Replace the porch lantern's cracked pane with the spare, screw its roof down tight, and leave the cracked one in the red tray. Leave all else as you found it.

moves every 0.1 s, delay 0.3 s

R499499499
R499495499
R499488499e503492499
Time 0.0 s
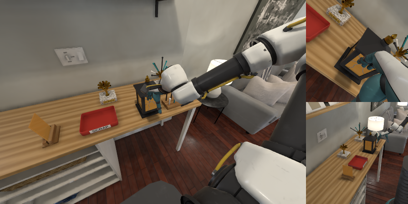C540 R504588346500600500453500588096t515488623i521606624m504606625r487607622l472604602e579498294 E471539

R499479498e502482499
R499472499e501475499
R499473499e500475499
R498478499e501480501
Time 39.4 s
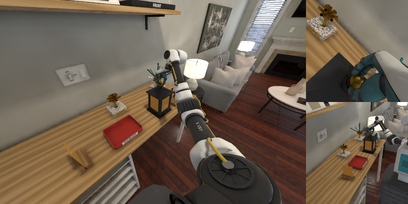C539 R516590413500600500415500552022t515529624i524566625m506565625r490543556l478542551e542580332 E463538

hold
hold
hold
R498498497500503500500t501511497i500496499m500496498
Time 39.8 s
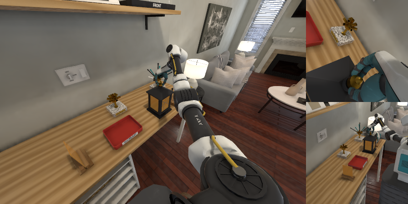C539 R516590413500600500403500524022t515528624i524566625m506565625r490543556l478542551e537568335 E463538

R498498497500506500500t500501500i500499500m500499500
R499498497500518499500t500498500i500502500m500502500
R499498497500529499500t500497500i500505500m500504500
R500498497500537500500m500504500
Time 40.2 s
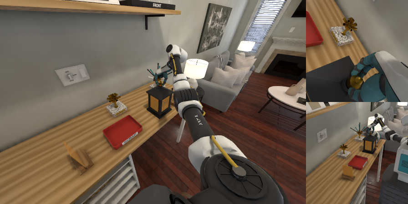C539 R516590413499600500404499527023t514527624i524566625m506565625r490543556l478542551e537569335 E463538

R500498498501544500500i500502500
R500498498501550500500t501499500r500499501l500499501
R499499498500552500500m500501500r500499502l500500503
R499498498500553500500i500501500r500498506l501498505
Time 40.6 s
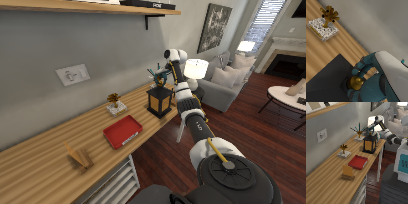C539 R516590413500600500427500568030t514524624i524570625m506569625r490543556l478542551e543583331 E463538

R499498499500553500500r500499504l500499503
R499498498500554500500m500501500r500498506l501498504
R499499498500553500500r500499505
R499498498499554499500l501499503
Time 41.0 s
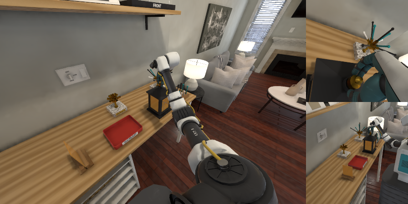C539 R516590413500600500482500598032t515523624i524570625m506570625r490541560l478540555e538590328 E463538

R500498498499553499500
R500498498499552499500
R500498498500545499500l500500501
R499497498500539499500r500500501
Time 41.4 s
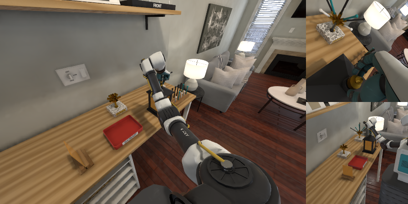C539 R516590413499600500554500584032t515523624i524571625m506571625r490540565l479539559e521589328 E463538

R499498497500533499500
R500498497500521499500
R500498497500508500500
hold
